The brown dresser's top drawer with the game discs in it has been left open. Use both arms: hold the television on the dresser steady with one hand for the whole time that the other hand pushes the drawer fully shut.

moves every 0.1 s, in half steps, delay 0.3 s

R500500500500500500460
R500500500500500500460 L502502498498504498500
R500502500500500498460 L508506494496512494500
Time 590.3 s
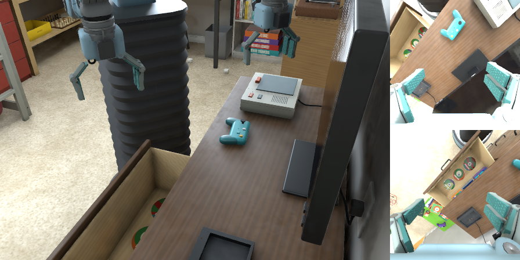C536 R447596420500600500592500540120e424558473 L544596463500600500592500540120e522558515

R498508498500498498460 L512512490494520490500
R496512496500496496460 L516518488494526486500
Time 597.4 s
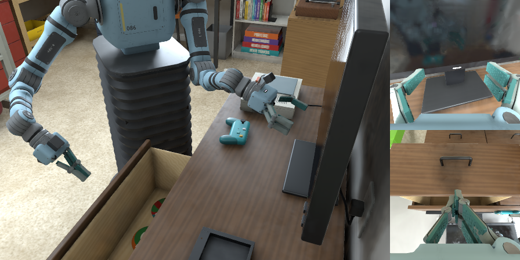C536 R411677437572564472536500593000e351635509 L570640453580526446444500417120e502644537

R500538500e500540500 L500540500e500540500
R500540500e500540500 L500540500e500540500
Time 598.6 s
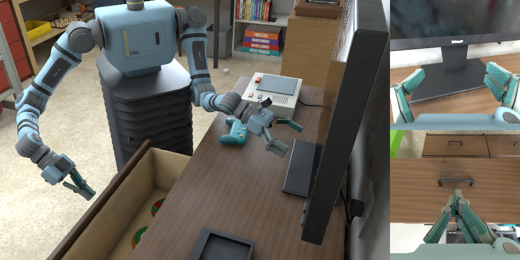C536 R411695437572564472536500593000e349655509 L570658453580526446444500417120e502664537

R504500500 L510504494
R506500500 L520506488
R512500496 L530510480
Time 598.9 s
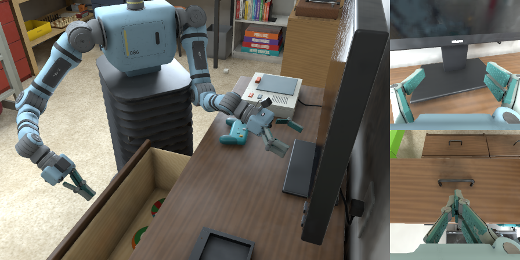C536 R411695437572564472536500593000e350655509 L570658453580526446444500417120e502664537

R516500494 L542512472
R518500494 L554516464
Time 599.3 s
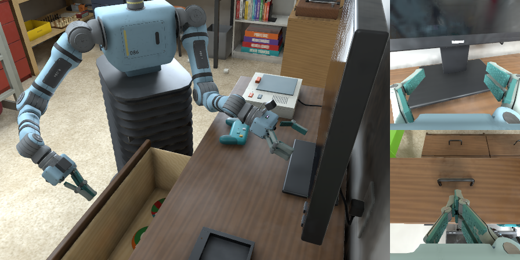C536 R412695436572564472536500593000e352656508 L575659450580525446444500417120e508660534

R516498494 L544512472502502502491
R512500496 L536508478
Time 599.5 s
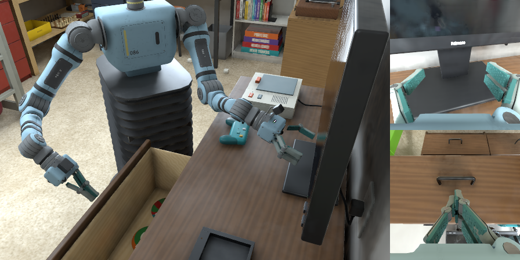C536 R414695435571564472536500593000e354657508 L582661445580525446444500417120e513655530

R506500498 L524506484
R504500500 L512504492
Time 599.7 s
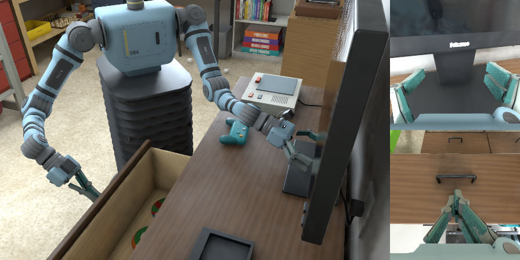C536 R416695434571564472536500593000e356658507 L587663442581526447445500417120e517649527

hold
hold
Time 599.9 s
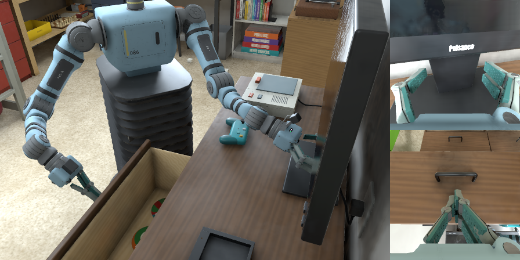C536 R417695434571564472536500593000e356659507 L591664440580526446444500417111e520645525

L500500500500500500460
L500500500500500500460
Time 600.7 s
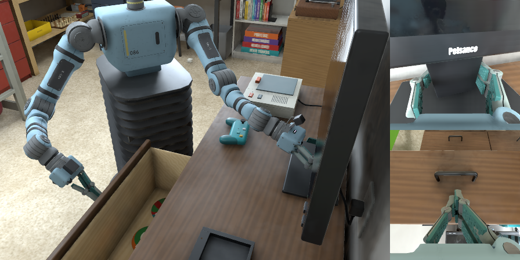C536 R418695434571564472536500593000e357659507 L592664439580526446444500417082e520644524

hold
hold
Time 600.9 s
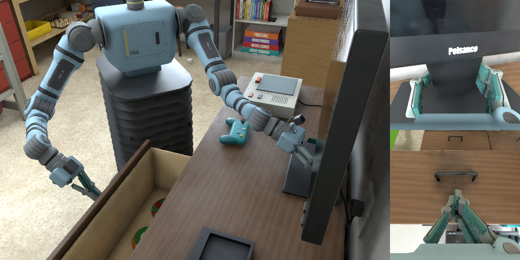C536 R418695434571564472536500593000e357659507 L592664439580526446444500417082e520644524

hold
hold
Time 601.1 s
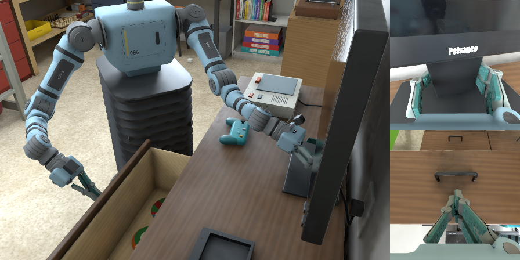C536 R418695434571564472536500593000e357659507 L592664439580526446444500417082e520644524

R508500496
R518500492
R528500488
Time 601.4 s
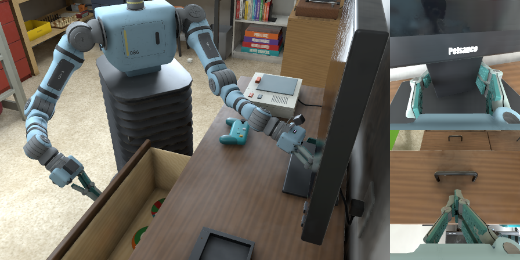C536 R418695434571564472536500593000e357659507 L592664439580526446444500417082e520644524

R538500486500500502500
R556498480
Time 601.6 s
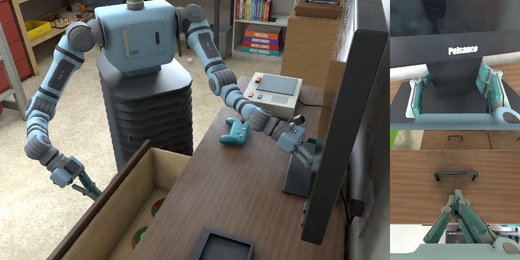C536 R420695433572564472536500593000e359660506 L592664439580526446444500417082e520644524

R568496473
R578498469498500498500
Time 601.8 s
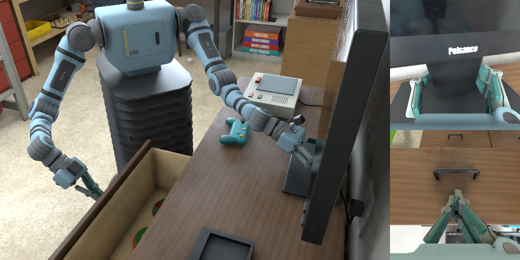C536 R423695432571565473536500593000e363662504 L592664439580526446444500417082e520644524

R584498467
R588496465
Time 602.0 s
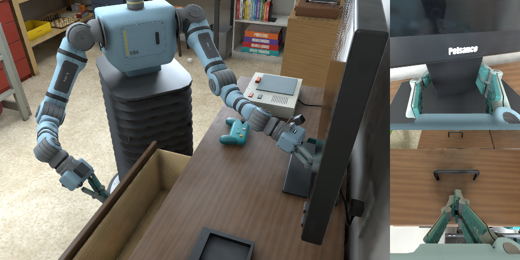C536 R430695429571565473536500593000e371664501 L592664439580526446444500417082e520644524

R586496467
R580496469
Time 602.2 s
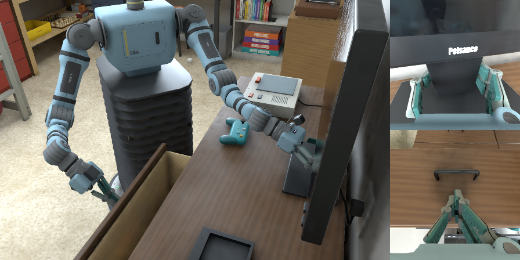C536 R439695425571565473536500593000e381665498 L592664439580526446444500417082e520644524

R572496471
R564496476
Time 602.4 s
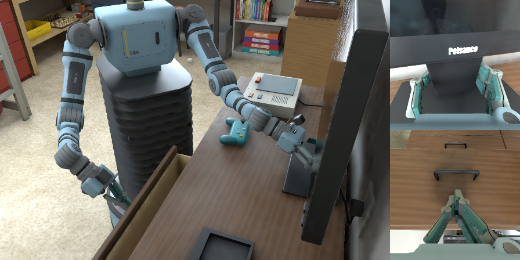C536 R449695422571565473536500593000e390664494 L592664439580526446444500417082e520644524

R552496480
R540496484
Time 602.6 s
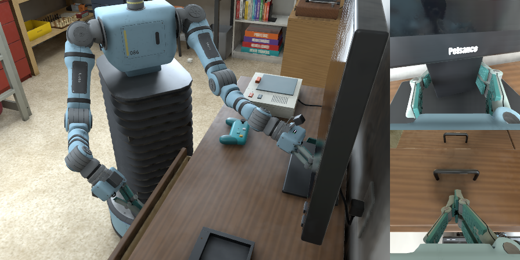C536 R457695419571565473536500593000e398662491 L592664439580526446444500417082e520644524

R532498488
R524498490
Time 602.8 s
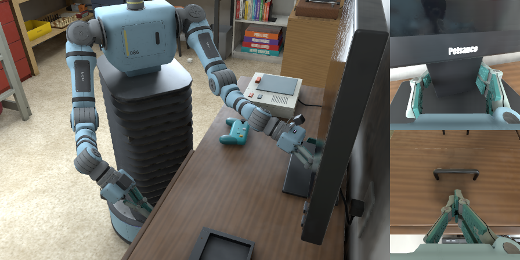C536 R462695416571565473536500593000e403660489 L592664439580526446444500417082e520644524

R516498494
R514498494
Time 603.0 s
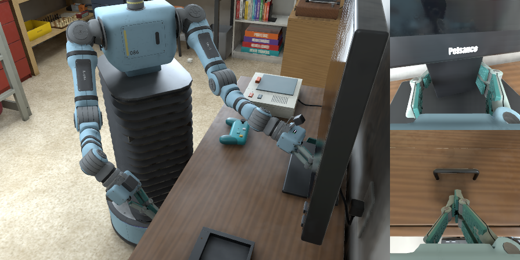C536 R466695415571565473536500593000e406658488 L592664439580526446444500417082e520644524

R516498492
R516498492 L498500498
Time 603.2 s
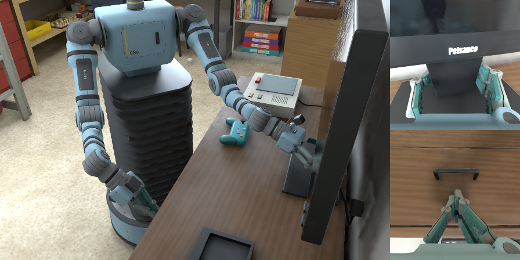C536 R467695415571565473536500593000e407658487 L592664439580526446444500417082e520644524

R518498492 L500500498
hold
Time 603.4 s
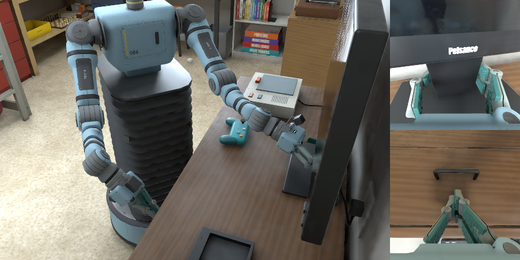C536 R467695415571565473536500593000e407657487 L592664439580526446444500417082e520644524

L500500500
hold
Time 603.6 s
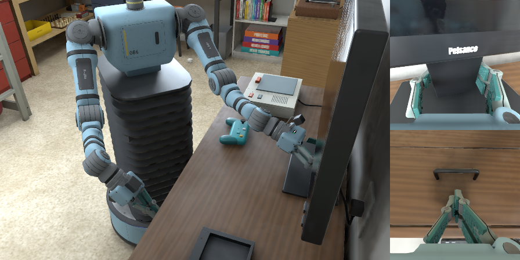C536 R467695415571565473535500593000e407657487 L592664439580526446444500417082e520644524

hold
R502498500
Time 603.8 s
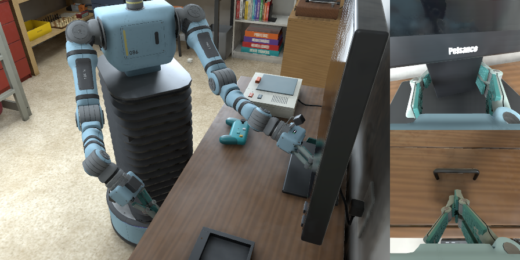C536 R467695415571565473535500594000e407657487 L592664439580526446444500417082e520644524

R484498506 L500500500500500500538
R462500516 L502500500500500500500
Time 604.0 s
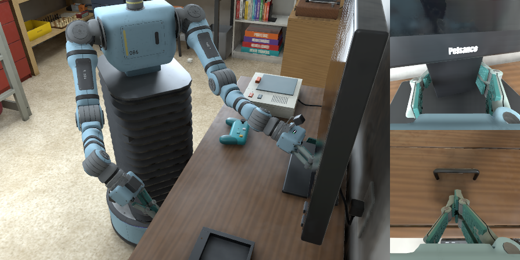C536 R467695415571565473535500594000e407657487 L592664439580526446444500417082e520644524

R442500522500500500540 L500498500
R432500525500500500540 L494498498
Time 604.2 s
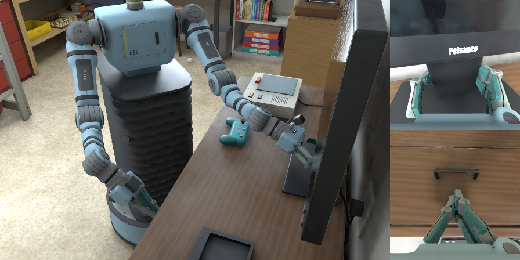C536 R466695415571565473536500593000e406659488 L592664439580526446444500417086e520645525

R432502525500500500540 L492500498
R438502524500500500540 L488496504
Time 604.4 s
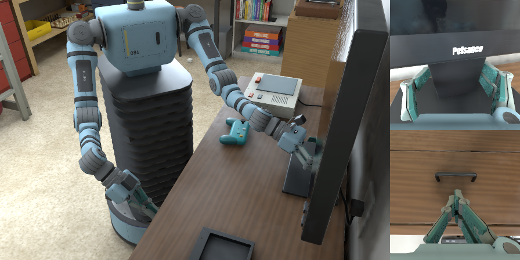C536 R460695417571565472536501593000e400662491 L592664439580526446444500417118e520644524

R444502522502498500540 L482494514
R456502518502498500540 L470488524500500500500
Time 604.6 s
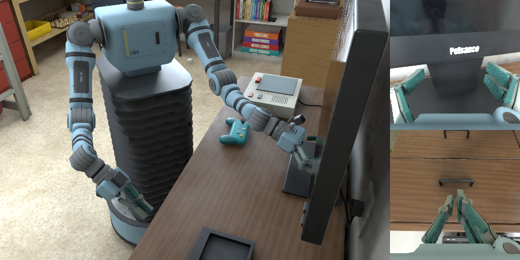C536 R453695420571565471537501593025e394664493 L591664439580526446444500417120e520644524

R464502516500498500540 L460484532
R472500512500498500540 L450482538
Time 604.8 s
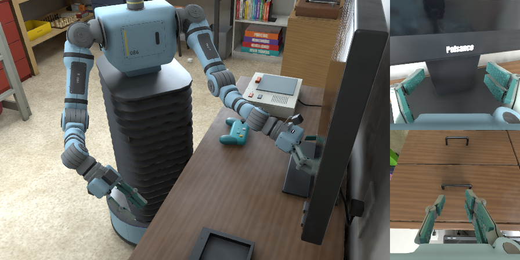C536 R446695422571565472537501593061e387665496 L589664440580526446444500417120e518648526

R480500508502500500522 L442480542
L446480540
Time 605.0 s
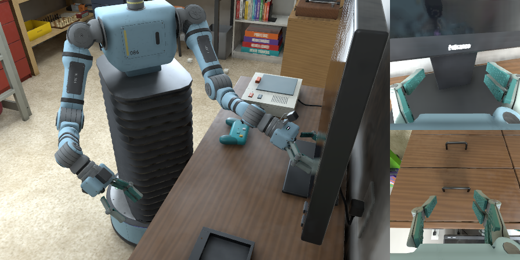C536 R442695424571565472536501593098e383665497 L584662443580527446444500417120e515654530

R498500502 L456484532
L468488524
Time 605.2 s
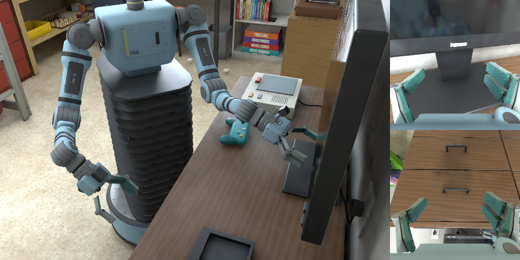C536 R440695425571565472536501593120e381665498 L578660448579527445443500418120e510659533

L478492518
L488496510
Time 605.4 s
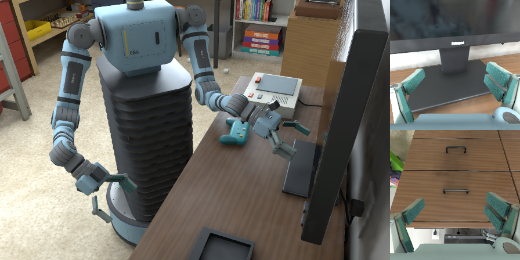C536 R440695425571565472536500593120e381665498 L572658452579527445443500418120e505662536

hold
L500500500500500500500
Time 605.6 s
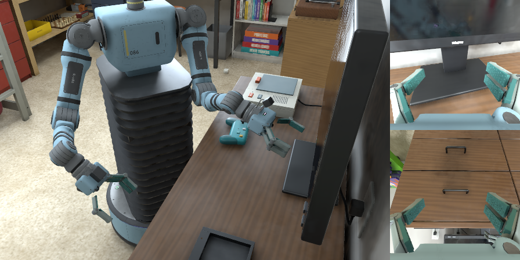C536 R440695425571565472536500593120e381665498 L570657454580526445443500417120e502664537

hold
hold
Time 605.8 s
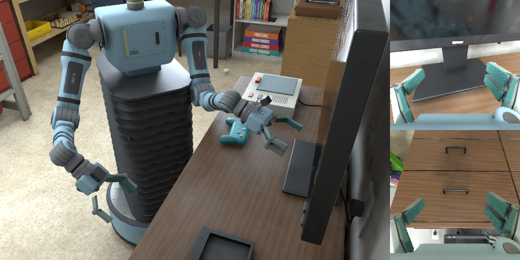C536 R440695425571565472536500593120e381665498 L569657454580526446444500417120e502664537

hold
hold
